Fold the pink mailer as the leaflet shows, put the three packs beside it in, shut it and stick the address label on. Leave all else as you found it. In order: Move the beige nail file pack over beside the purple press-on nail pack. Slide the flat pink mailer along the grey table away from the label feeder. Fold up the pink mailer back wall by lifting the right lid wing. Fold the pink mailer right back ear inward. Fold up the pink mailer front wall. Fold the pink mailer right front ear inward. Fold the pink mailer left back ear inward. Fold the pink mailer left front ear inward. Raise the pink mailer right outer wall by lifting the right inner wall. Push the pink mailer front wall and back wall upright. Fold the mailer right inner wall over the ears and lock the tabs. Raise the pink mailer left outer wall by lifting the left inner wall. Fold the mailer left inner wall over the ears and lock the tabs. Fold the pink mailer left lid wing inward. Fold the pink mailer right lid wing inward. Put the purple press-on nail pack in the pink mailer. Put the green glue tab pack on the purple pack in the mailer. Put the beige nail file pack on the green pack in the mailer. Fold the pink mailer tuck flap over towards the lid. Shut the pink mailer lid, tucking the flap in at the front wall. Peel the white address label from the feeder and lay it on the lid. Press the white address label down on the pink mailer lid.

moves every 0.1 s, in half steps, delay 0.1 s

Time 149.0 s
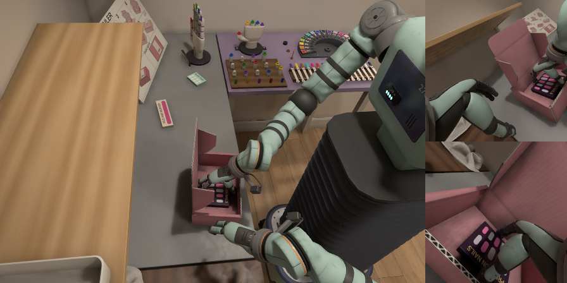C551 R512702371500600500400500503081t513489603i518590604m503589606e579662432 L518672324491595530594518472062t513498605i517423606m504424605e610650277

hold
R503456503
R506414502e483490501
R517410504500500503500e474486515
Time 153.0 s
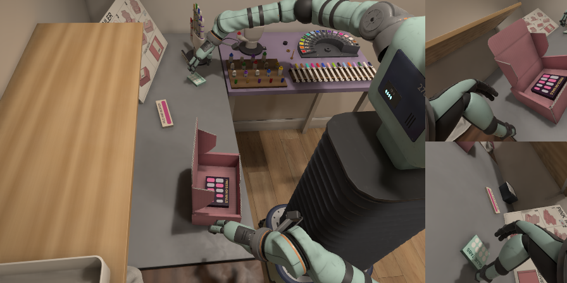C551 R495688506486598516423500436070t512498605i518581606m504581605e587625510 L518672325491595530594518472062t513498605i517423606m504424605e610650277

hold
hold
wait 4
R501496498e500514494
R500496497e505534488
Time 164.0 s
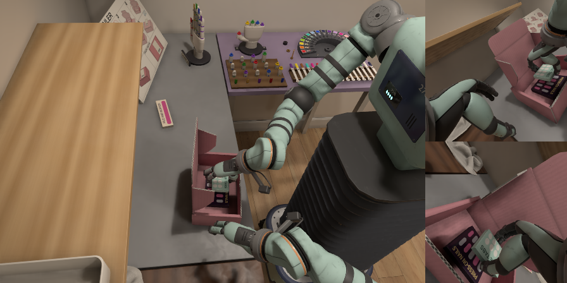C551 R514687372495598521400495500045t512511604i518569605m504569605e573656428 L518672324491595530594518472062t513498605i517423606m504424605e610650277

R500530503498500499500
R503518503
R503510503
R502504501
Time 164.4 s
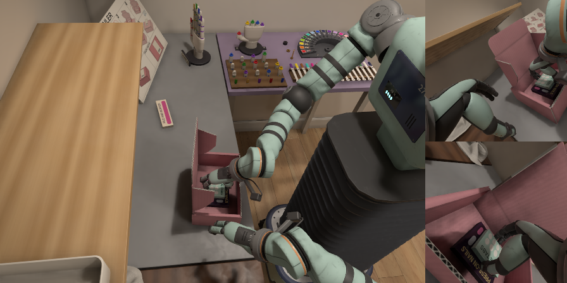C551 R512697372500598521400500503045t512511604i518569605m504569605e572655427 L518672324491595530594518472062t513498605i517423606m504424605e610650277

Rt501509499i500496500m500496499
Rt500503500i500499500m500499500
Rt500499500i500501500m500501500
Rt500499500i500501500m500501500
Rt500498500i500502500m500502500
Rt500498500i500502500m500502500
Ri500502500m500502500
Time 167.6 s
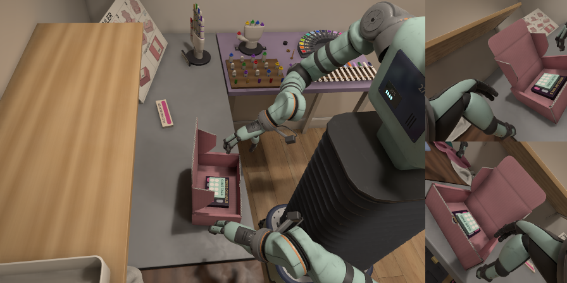C551 R529681397485599499403485480064t513501604i518578605m503578605e583663467 L518672325491595530594518472062t513498605i517423606m504424605e610650277

R500504562500496500500t500501500i500499500e514478567
R497504563500496500500t500505500i500497500m500498500
R495504561501494498500t500501500i500499500
R494504560
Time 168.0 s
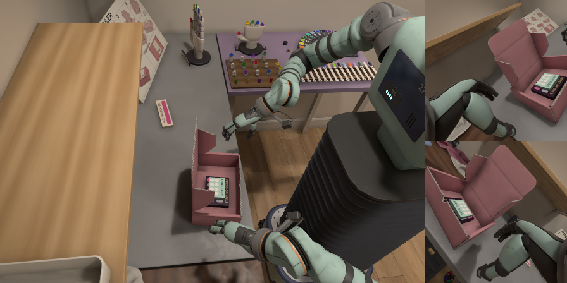C551 R528682411485599498404485476060t513504604i518576605m503577605e587659482 L518672325491595530594518472062t513498605i517423606m504424605e610650277

R489502559500496500500
R483504557500496497500
R479504556500496497500
R476504553
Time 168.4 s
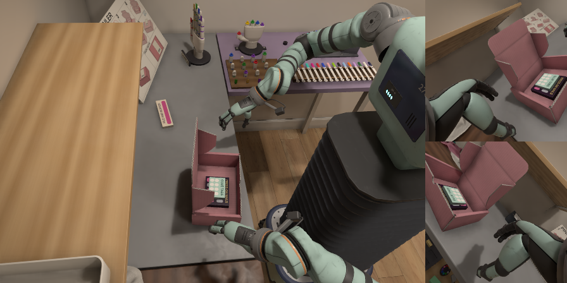C551 R525683424487599498405487473061t513503604i518576605m503576605e590652494 L518672325491595530594518472062t513498605i517423606m504424605e610650277

R473504551501498498500
R467502548501498496500
R462504549501498496500
R454504545501498496500
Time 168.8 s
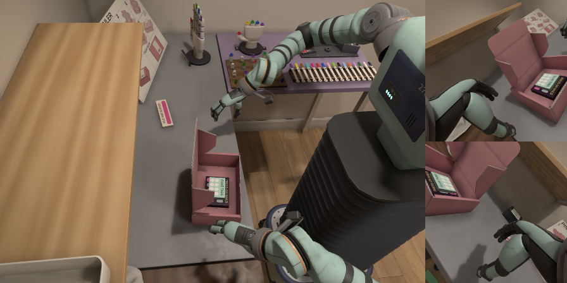C551 R518685435489599498405489471061t513503604i518576605m503576605e591644501 L518672325491595530594518472062t513498605i517423606m504424605e610650277

R447502541501498496500e474470506
R440504541501498496500
R434504538501498496500
R426504535501500496500
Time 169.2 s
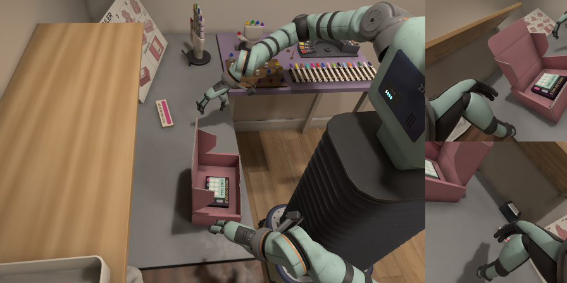C551 R505687445493600499405493469061t513503604i518576605m503576605e586638503 L518672325491595530594518472062t513498605i517423606m504424605e610650277

R419504531502500494500i500499500
R414502527502500494500
R418502523502500494500
R444500513
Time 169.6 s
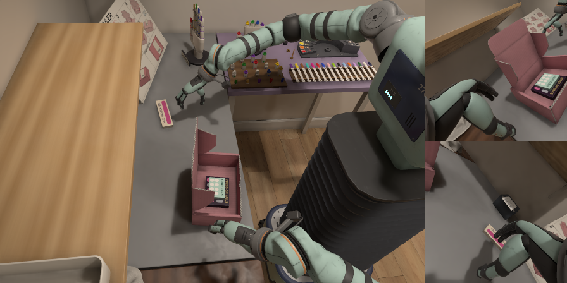C551 R487688452499600499405499469061t513503604i518576605m503576605e575635496 L518672325491595530594518472062t513498605i517423606m504424605e610650277

R476498503501500498500
R494498500
hold
hold
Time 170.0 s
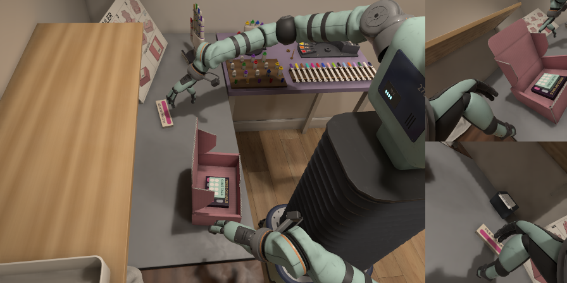C551 R481689453500600500405500469060t513503604i518575605m503576605e569634491 L518672325491595530594518472062t513498605i517423606m504424605e610650277

hold
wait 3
R504496498
hold
hold
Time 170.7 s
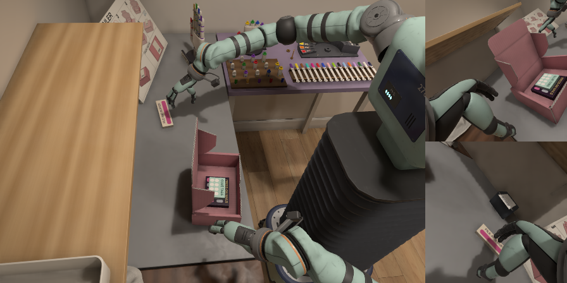C551 R481689453500600500405500469060t513503604i518575605m503576605e569634491 L518672325491595530594518472062t513498605i517423606m504424605e610650277

hold
B504499500
B513498500
B522497500
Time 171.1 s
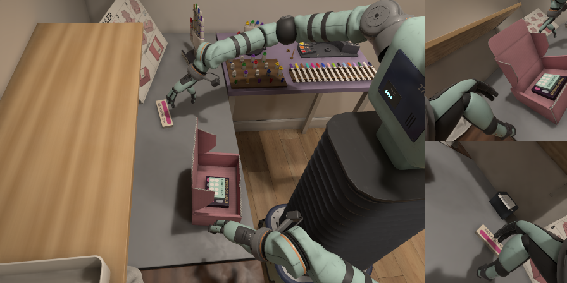C551 R481688453500600500405500469060t513503604i518575605m503576605e569634491 L518672325491595530594518472062t513498605i517423606m504424605e609650277

B522497500
B513498500
L504494501500500500500
hold
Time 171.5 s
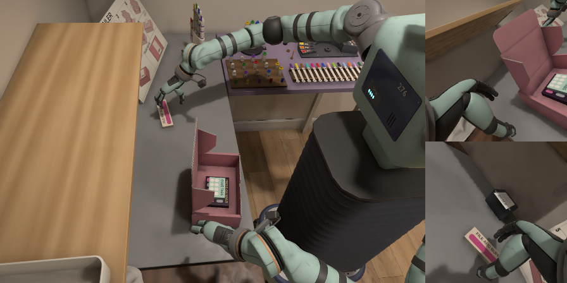C551 R470690453501600500405501469060t513503604i518575605m503576605e560634491 L507673325492595530595517472062t513498605i517423606m504424605e601650277

hold
hold
hold
hold
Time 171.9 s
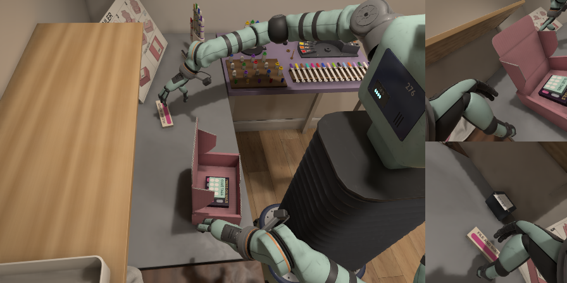C551 R474688453500600500405500469060t513503604i518575605m503576605e561634491 L511671325490595530594518472062t513498605i517423606m504424605e602650277

L500498500
hold
hold
R479512503
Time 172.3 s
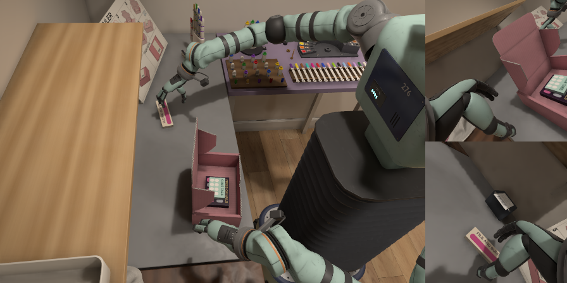C551 R472689453500600500405500469060t513503604i518575605m503576605e561634491 L510672325491595530594518472062t513498605i517423606m504424605e602650277

R451532506500502500500
R455534504
R472528502
R489528501
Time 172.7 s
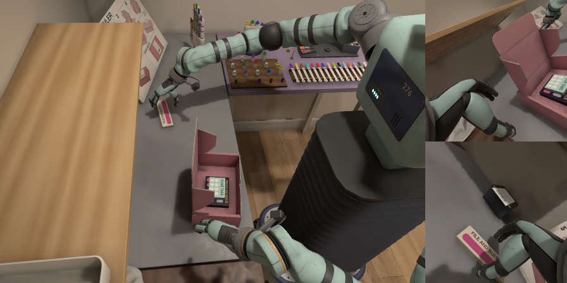C551 R464695454501600500405501470060t513503604i518575605m503576605e555635483 L509672325491595530594517472062t513498605i517423606m504424605e601650277

R500530500
R503526500
R502520501
R503510500
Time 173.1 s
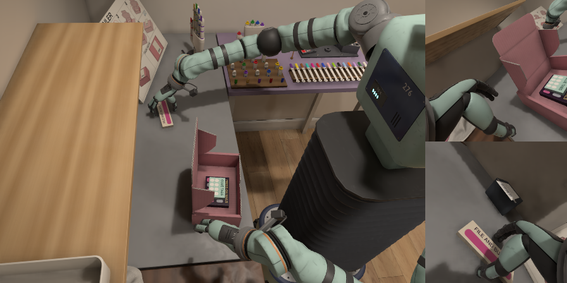C551 R463702454500600500405500470060t513503604i518575605m503576605e554638478 L510672325491595530594518472062t513498605i517423606m504424605e602650277

R503500500
hold
Rt500502500i500498500m500498500
Rt500505500i500497500
Rt500502500i500498500m500498500
Rt500504500i500497500
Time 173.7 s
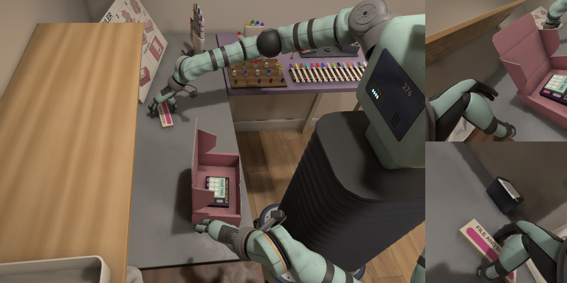C551 R463703454500600500405500470059t513503604i518574605m503575605e554638477 L510672325491595530594518472062t513498605i517423606m504424605e602650277

Rt500502500m500497500
Rt500503500m500499500
Rt500508500i500495500m500497500
Rt500503500i500497500m500496500
Rt500503500i500497500m500498500
Rt500499500m500498500
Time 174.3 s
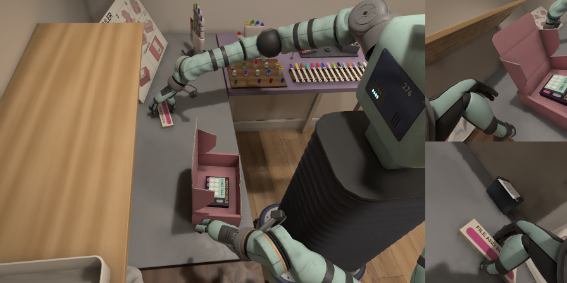C551 R463703454500600500405500470046t513511605i518568605m503571605e554638477 L510672325491595530594518472062t513498605i517423606m504424605e602650277

Rt500502500i500498500
Rt500507500i500495500m500498500
Rt500503500i500497500m500495500
Rt499500500i500499500m500499500
Rt500503500i500497500m500499500
Rt500508499i500495500m500499500
